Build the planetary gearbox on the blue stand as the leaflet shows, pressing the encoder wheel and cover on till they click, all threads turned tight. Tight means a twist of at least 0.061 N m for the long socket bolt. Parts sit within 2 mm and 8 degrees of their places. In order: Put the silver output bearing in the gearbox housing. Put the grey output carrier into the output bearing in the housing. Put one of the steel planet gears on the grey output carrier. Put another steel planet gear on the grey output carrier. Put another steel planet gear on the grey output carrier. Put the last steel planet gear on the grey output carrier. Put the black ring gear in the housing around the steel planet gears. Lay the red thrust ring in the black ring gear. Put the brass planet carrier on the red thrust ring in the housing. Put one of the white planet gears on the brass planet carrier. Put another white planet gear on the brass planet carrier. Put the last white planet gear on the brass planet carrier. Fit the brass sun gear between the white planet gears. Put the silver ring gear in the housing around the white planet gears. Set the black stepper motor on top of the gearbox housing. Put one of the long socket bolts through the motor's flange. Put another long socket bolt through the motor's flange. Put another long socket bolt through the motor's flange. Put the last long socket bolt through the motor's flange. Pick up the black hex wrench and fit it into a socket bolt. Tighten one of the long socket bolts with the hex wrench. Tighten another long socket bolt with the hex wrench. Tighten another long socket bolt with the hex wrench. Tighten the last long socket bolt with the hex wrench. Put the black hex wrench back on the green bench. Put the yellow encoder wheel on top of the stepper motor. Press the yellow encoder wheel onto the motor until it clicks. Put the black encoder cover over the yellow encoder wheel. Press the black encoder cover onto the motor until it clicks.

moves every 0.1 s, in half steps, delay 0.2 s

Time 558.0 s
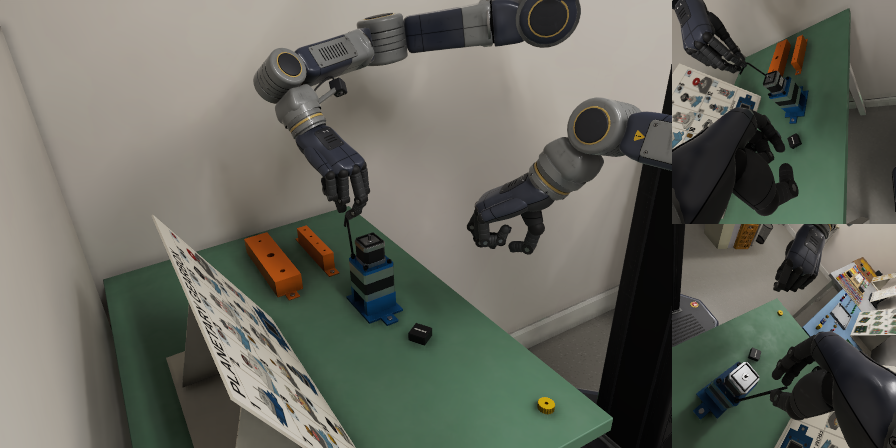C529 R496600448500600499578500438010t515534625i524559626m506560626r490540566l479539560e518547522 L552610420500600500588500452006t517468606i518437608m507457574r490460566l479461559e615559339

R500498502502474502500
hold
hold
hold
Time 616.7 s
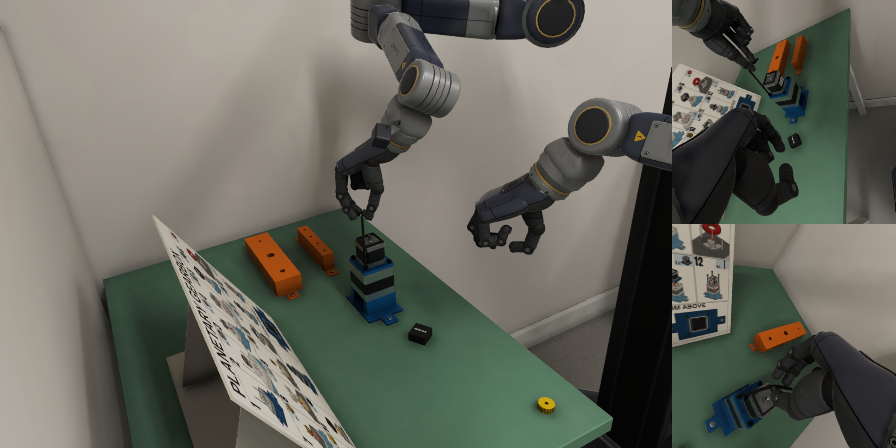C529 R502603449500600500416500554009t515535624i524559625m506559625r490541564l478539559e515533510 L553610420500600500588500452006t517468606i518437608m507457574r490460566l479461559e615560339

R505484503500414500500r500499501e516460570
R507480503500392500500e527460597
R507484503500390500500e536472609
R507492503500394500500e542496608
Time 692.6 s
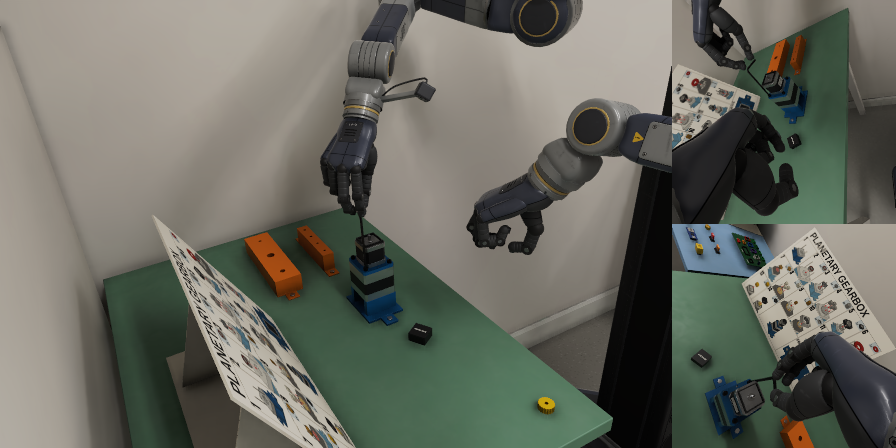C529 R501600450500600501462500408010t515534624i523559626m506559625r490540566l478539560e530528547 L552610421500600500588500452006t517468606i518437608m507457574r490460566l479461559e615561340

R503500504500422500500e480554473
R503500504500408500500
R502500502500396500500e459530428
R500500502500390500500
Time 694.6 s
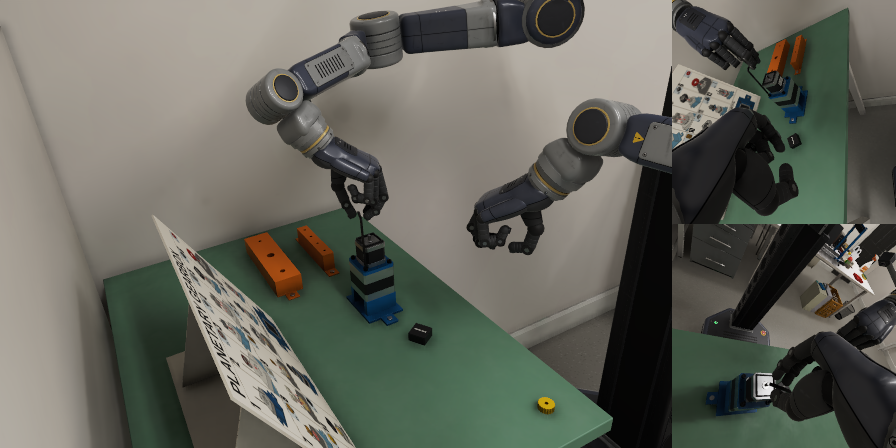C529 R501604451500600500600500493010t515534624i523559626m506559625r490540566l478539560e515545512 L552610420500600500588500452006t517468606i518437608m507457574r490460566l479461559e615561340

R522498498498600500500e534514599
R527498493498602500500e542508598
R526498487498602500500e541494584
R523498483498600500500t500501500e535474566
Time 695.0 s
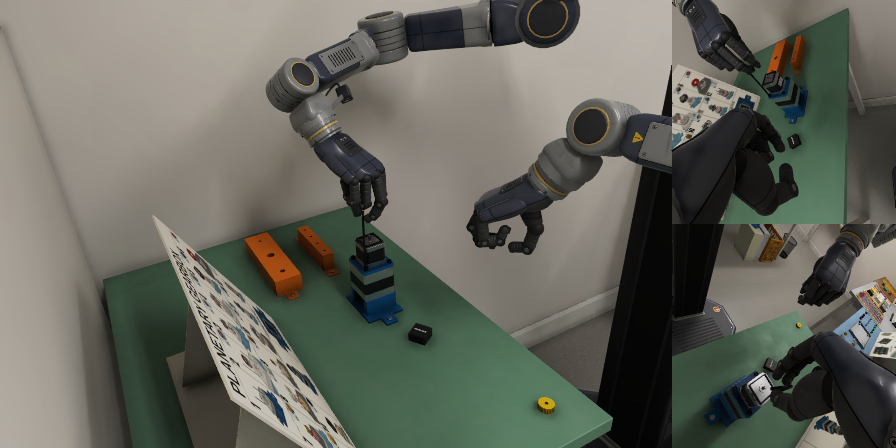C529 R503604451500600501575501434010t515534624i523559626m506560625r490540566l478539560e520548530 L552610421500600500588500452006t517468606i518437608m507457574r490460566l479461559e615561340

R519498482498588500500m500499500e523446542
R513498483498574502500e509432517
R509498484500566502500e502422500
R507498484498562500500
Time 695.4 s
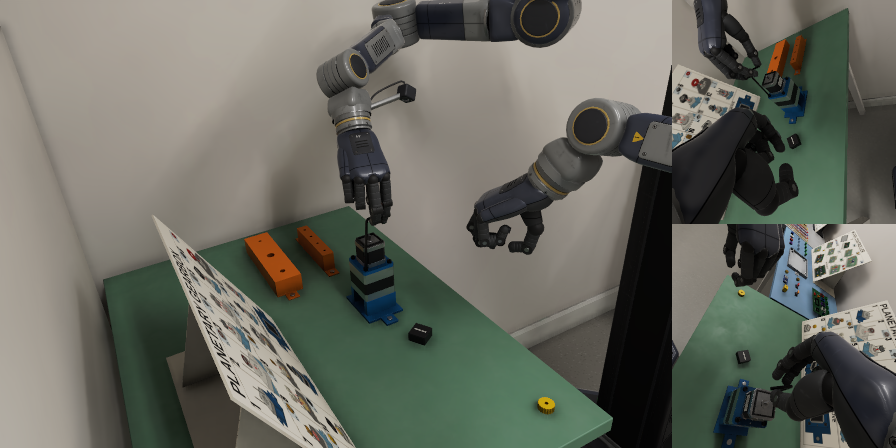C529 R508604448500600501513501401010t515534624i523559626m506560625r490540566l478539560e527541544 L552610421500600500588500452006t517468606i518437608m507457574r490460566l479461559e615561340

R507500484498556500500t500501500e491452477
R505498485500554500500e488486478
R503500485500556500500e483510475
R499500484500564500500e477524466
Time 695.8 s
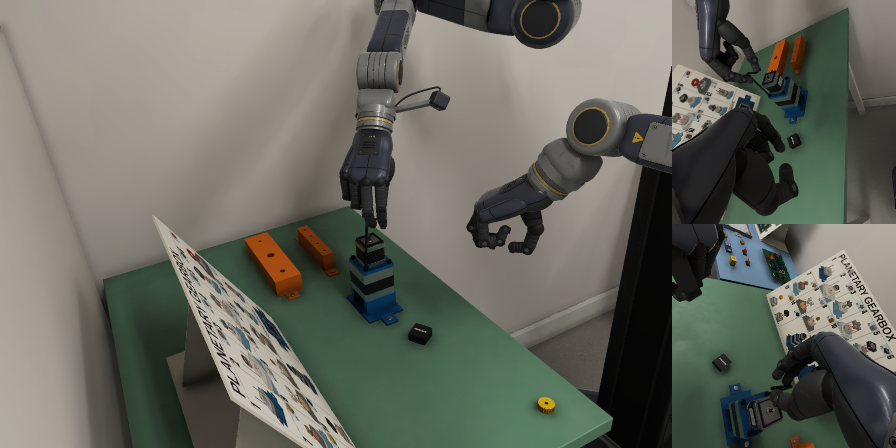C529 R509604444500600501467501405010t515534624i523559626m506560626r490540566l478539560e527527542 L552610421500600500588500452006t517468606i518437608m507457574r490460566l479461559e615561340

R496496480498572500500e470530453
R492498479498582502500e464532430
R488498478500594502500m499499499e459530406
R484498481500600500500t501501500e465528385
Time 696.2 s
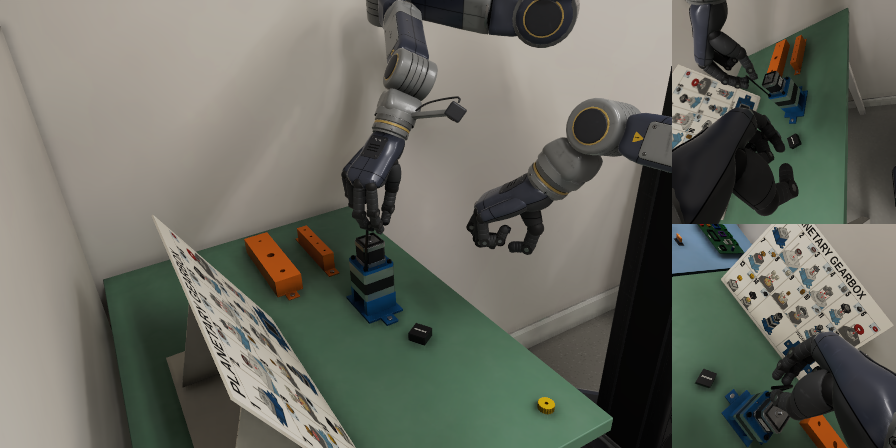C529 R508604441501600500428501430010t515534624i523559626m506560626r490540566l478539560e523531535 L552610421500600500588500452006t517468606i518437608m507457574r490460566l479461559e615561340

R480498483500602502500m500499499e473524383
R480500490502596502500e483524393
R485500495502580500500e492520416
R490500500502556500500m500499500
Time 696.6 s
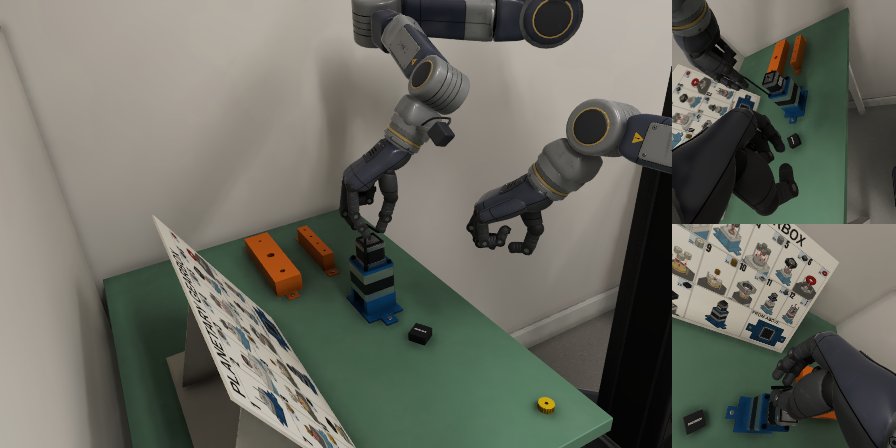C529 R504604436500600499400500495010t515534625i523559626m506559625r490540566l478539560e515537514 L552610421500600500588500452006t517468606i518437608m507457574r490460566l479461559e615561340

R496498503502526500500
hold
R502500502
R502500502500500500500
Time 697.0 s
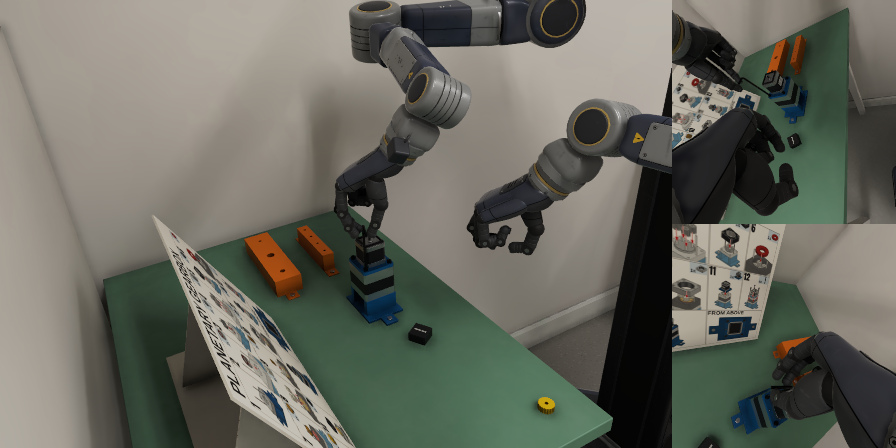C529 R502604436500600500407500537009t515534625i523559626m506559625r490540566l478539560e514540502 L552610420500600500588500452006t517468606i518437608m507457574r490460566l479461559e615561340

R502500502500490500500
R502500500500468500500
R502498500500450500500e501486547
R502494502500442500500m500500501
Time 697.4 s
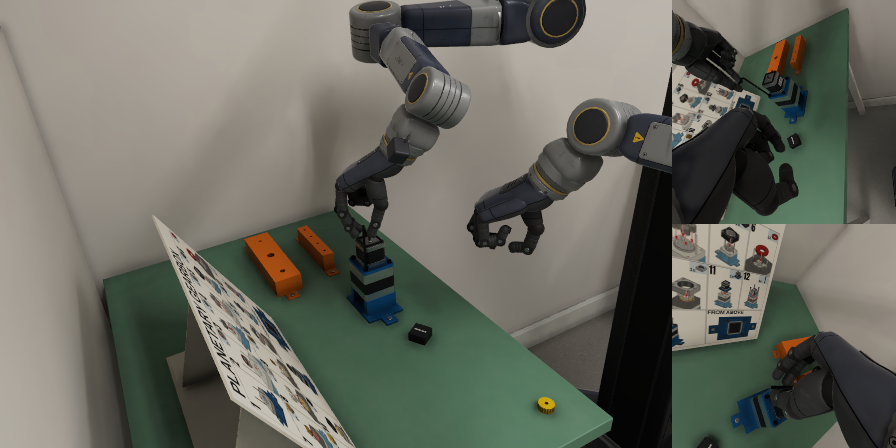C529 R502604436500600500406500534009t515534625i523559626m506559625r490540566l478539560e514540502 L552610420500600500588500452006t517468606i518437608m507457574r490460566l479461559e615561340

R505490503500436500500t500499500e508482562
R505484503500432500500m500501500e512476571
R504482501498426500500e518478580
R504486501498414498500e525482585
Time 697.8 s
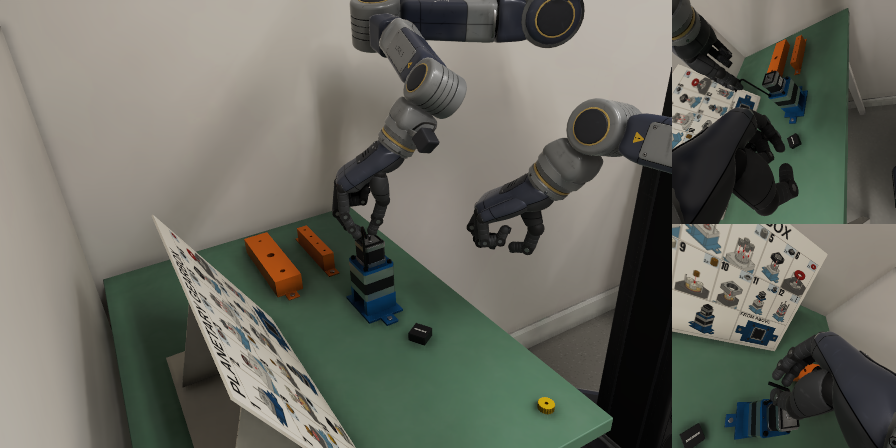C529 R502603435500600501400500492009t515535625i523559626m506559626r490540566l478539560e515536513 L552610421500600500588500452006t517468606i518437608m507457574r490460566l479461559e615561340

R505492503500408498500e528482578
R505494505500418500500e525472552
R503498504498430500500
R502498502498436498500
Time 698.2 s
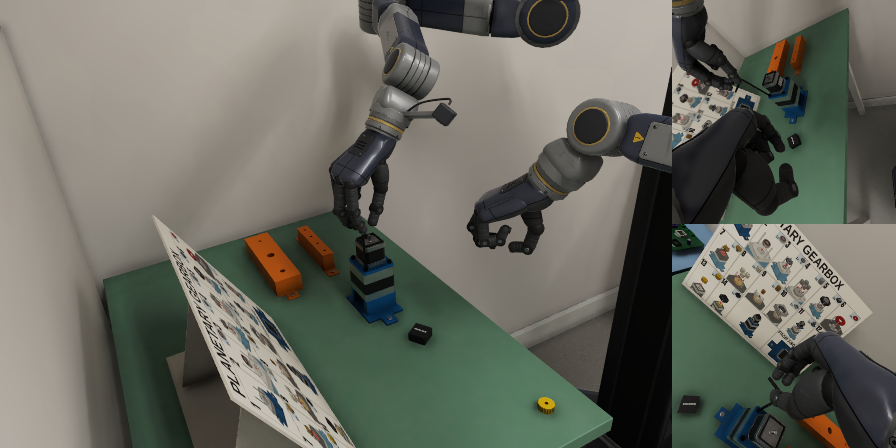C529 R503600436500600501424501436010t515534625i523559626m506559625r490540566l478539560e520531530 L552610421500600500588500452006t517468606i518437608m507457574r490460566l479461559e615561340

R502498502498438498500
R502498502498436500500e502536512
R503498504500434500500e496544499
R503498504500432500500
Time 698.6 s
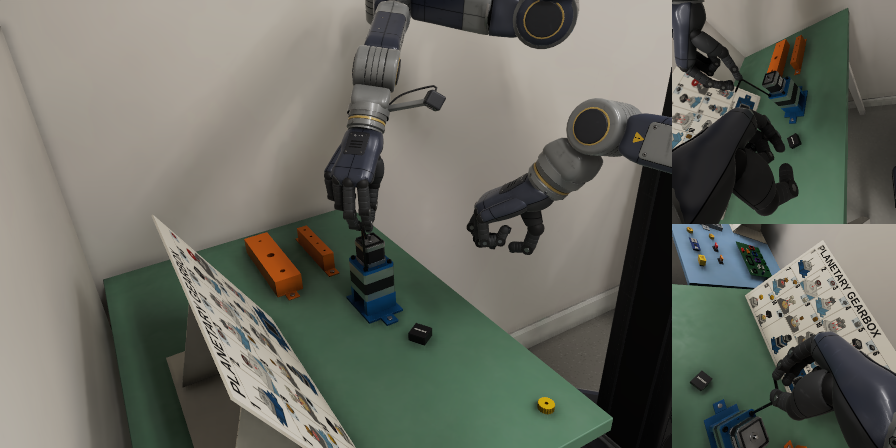C529 R503600436500600500464500407010t515534625i523559626m506559625r490540566l478539560e523531536 L552610421500600500588500452006t517468606i518437608m507457574r490460566l479461559e615561340

R503500504500422500500
R503502504500410500500e480552451
R500498502500400500500
R500498502500392502500e469512406
